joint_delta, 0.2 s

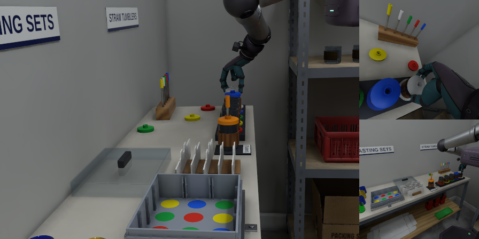R joints -10 107 -66 102 152 60 -80, 431 -321 91, 0 1 -100, 80 -59 0, 49, tips 14 13 124, 24 77 125, 6 76 124, -10 43 56, -22 42 51. Torso joints 899. Base. Camera 374 1251 385, 16 -95 -25, -99 -16 -5

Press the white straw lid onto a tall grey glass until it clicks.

R500496499502493502501485t507556477i497473493m500474490r499500500l500500500 B500500500
